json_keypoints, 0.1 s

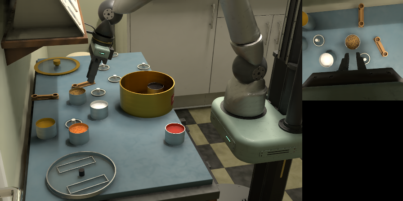R 577 -56 928, 33 1 -95, 2 -100 0, 20. Base. Camera 638 1080 1452, -20 -86 -48, -98 22 2
{"arm": {"points": [538.1, -57.0, 1041.4, 576.9, -35.8, 928.0, 577.5, -76.2, 927.8]}, "base": [0.0, 0.0, 0.000]}

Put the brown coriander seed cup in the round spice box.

{"arm": {"points": [561.2, -58.8, 1027.5, 601.5, -37.8, 914.6, 601.8, -78.2, 914.5]}}
